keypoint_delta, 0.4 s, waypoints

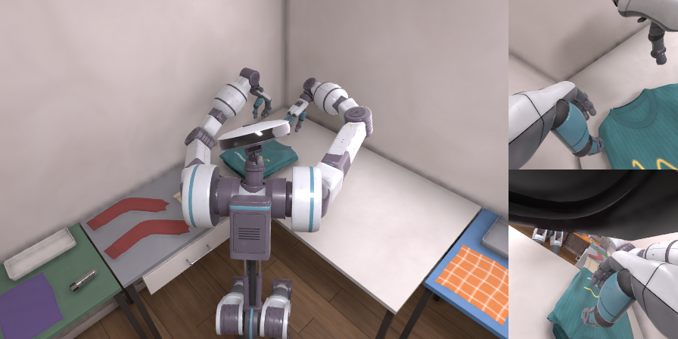R 149 1100 1544, -24 94 -23, -70 -33 -64, 56, tips 22 20 153, 30 96 155, 6 96 154. L -23 1094 1701, -22 95 -21, -70 -30 -65, 51, tips 21 -22 153, 30 -94 154, 6 -94 154. Base. Camera 1292, -3 66 75, 100 5 0

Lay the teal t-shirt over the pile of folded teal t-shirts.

R532616524455489459471463475t500500500i500500500m500500500 L558623547466459471449488454t500500500i500501500 B500500500
